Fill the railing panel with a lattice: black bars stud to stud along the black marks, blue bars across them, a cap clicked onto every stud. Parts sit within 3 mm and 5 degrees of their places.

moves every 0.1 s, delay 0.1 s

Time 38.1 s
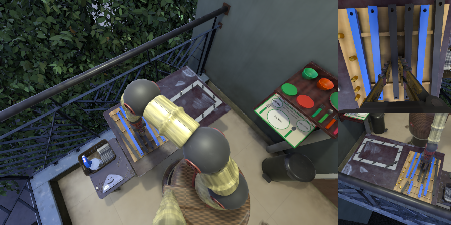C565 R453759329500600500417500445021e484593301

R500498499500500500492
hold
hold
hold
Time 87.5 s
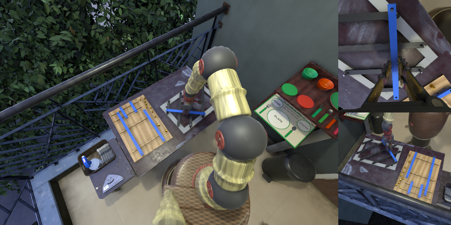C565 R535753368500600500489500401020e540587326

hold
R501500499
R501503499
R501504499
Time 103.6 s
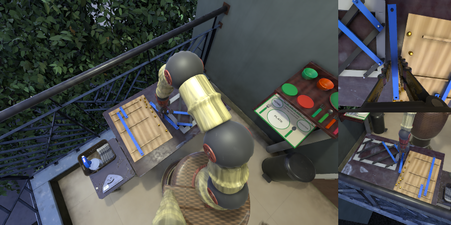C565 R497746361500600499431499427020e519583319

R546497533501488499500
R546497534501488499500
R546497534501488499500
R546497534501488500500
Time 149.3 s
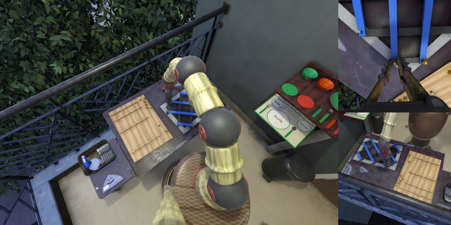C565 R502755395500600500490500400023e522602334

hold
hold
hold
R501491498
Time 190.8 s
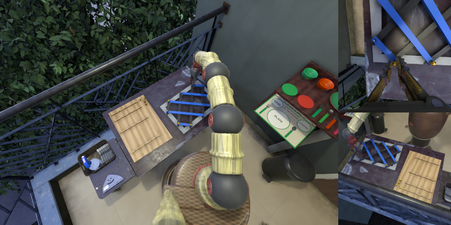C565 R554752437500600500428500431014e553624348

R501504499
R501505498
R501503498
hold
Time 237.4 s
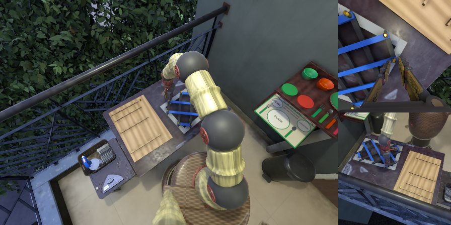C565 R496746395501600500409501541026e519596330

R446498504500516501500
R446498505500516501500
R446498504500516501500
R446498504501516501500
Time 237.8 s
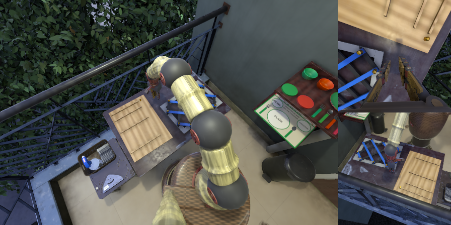C565 R472746397501600499422501562026e506603330

R446498504501516501500
R447499504500515501500
R451500504500514501500
R462506502501511501500
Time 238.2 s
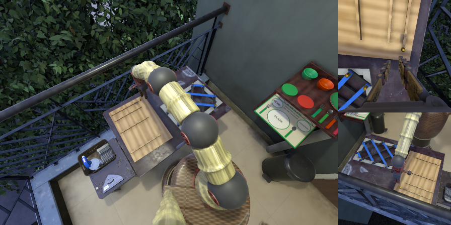C565 R449746400501600499438501578026e495614329

R475511501501508501500
R488512500
R497510500
R501505499
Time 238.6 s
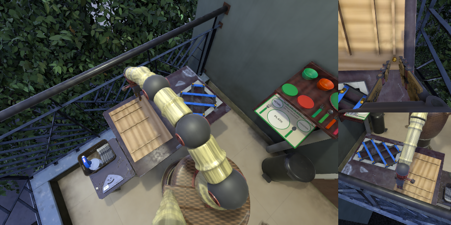C565 R442752400501600499444501583026e491622329

hold
hold
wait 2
R502497499
hold
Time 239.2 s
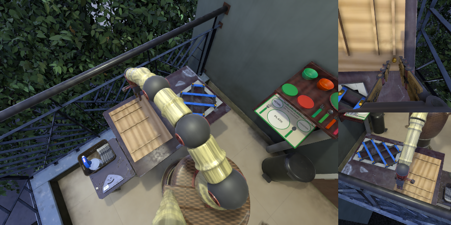C565 R442752400500600500443500582026e491622329

hold
hold
R501504499
R502510499
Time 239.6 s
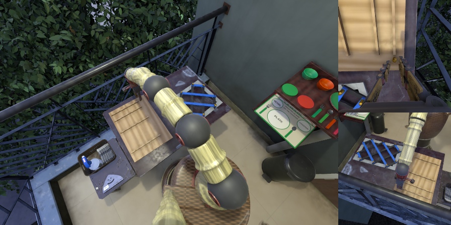C565 R442752400500600500443500582026e491623329

R502516498
R501517499500501500490
R501512499
R501504499
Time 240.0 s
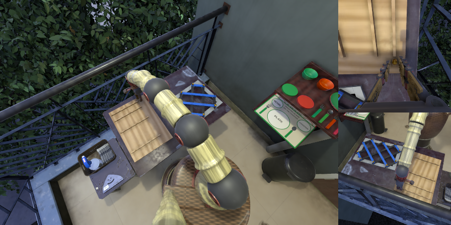C565 R443760400501600499444501583026e491629330

hold
hold
hold
R501498498500500500484
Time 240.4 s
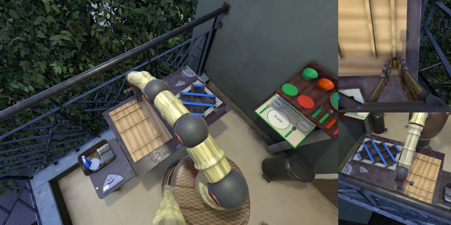C565 R442760400500600500444501583016e491629330

hold
hold
hold
hold
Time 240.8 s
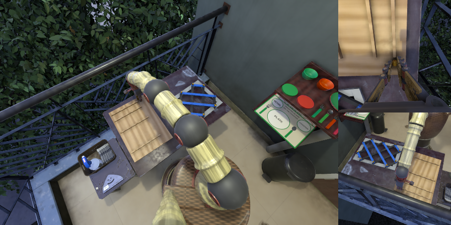C565 R443761400501600499444501583015e491629330

hold
hold
hold
R501491499
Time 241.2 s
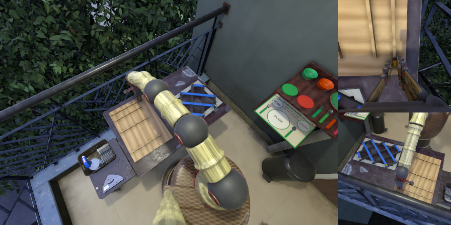C565 R443761400501600499444501583014e491629329

R502482499
R506468500
R515461500
R531468501
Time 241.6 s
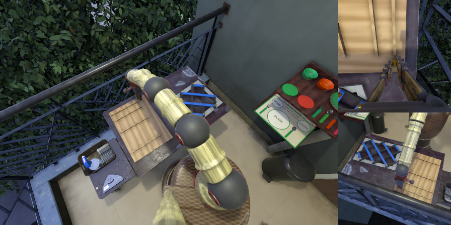C565 R444752400500600500444500583014e493618328

R547483501
R554494502
R555496503500500500500
R555498502
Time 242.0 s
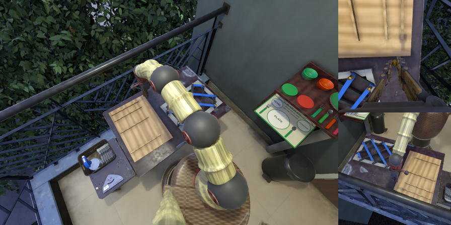C565 R464746401500600500444500583014e504607331

R555498502
R556498502
R556497502
R556498502
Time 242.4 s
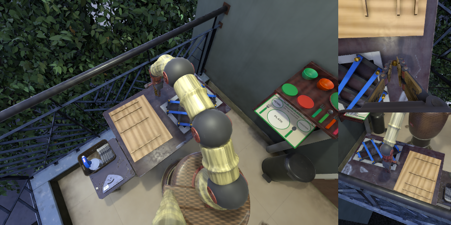C565 R487746402499600500444500583014e517601333

R555498502
R555498501
R555497502
R555498502
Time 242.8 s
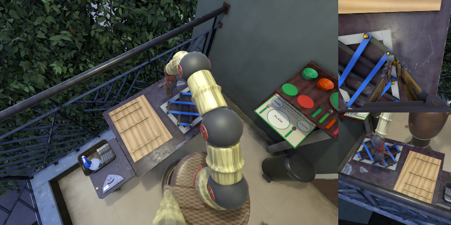C565 R511746404499600500444500583014e530597335

R555499502
R555499502
R555498502
R555497503
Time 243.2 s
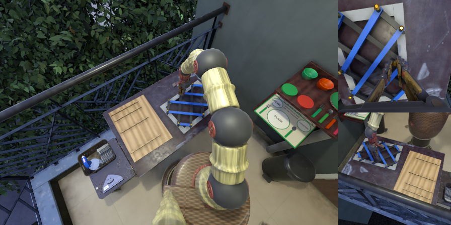C565 R534746405499600500444500583014e543596336

R555498502
R555498502
R555498502
R555498502
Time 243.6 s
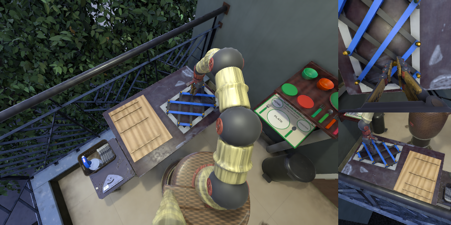C565 R558746406499600500444500583014e557597337

R555499502
R556498502
R555498502
R551500502
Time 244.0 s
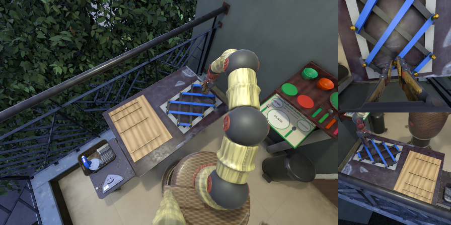C565 R582746407499600500444500583014e571600336

R544502502
R531506501
R517510499
R506511499
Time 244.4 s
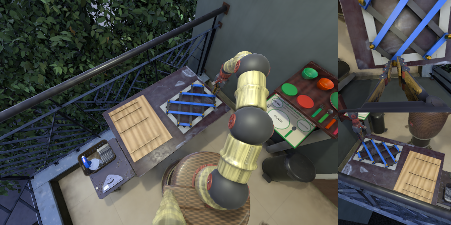C565 R598749408499600499444500583014e578605337

R501508500
R500504500
hold
hold
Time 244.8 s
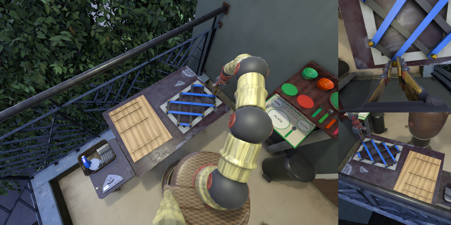C565 R599752408500600500444500583014e579607337

hold
hold
R499498499
R498498499
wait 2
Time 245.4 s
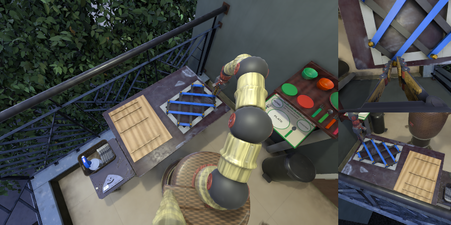C565 R599752408500600500444500583014e578607337

hold
R500501499
R501503499
R501504499
R500503499
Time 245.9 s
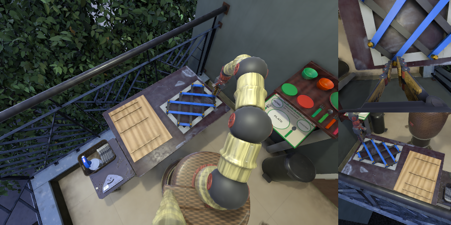C565 R599754408500600500444500583014e579608338

hold
R500499499
hold
hold
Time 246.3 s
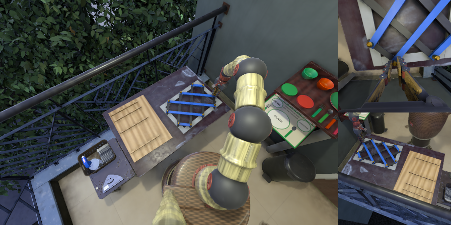C565 R599755408500600500444500583014e579609338

R500503499
R500507499
R500509499
R500510498
R500511498
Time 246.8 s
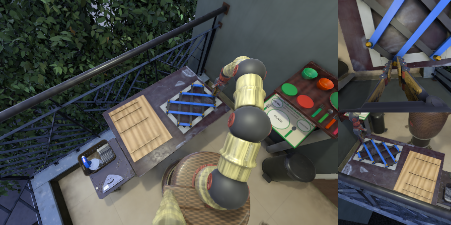C565 R599756409500600500444500583014e579611339

R500510498
R500506498
R500502498
R500500498
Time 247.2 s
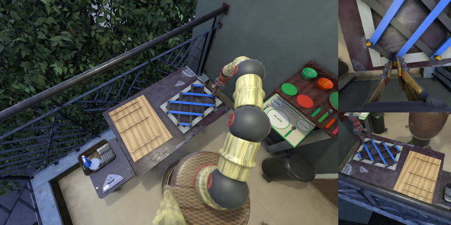C565 R599756409500600500444500583014e579611340

R500498498
hold
hold
hold
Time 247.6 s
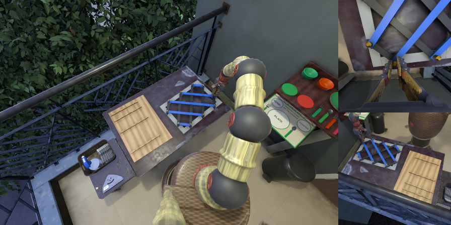C565 R599756408500600500444500583014e579610338

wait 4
R500497499
hold
hold
hold
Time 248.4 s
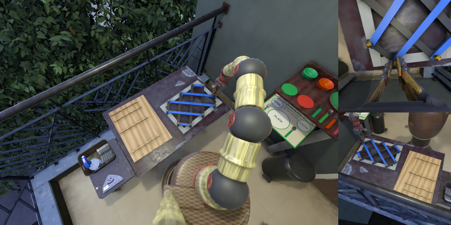C565 R599756408500600500444500583014e579610338

R500496499
R500494499
R500496499
R500500499
R500502499
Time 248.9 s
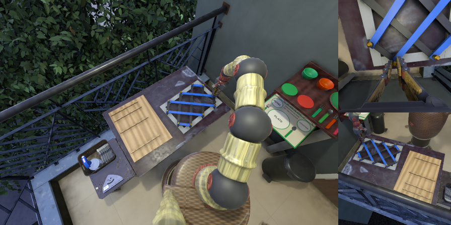C565 R599755408500600500444500583014e579609338

R500502499500500500510
R500500499500500500508
hold
hold
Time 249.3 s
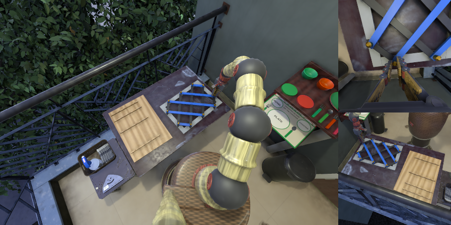C565 R599756408500600500444500583015e579610338

hold
hold
hold
R499494499
R499489500
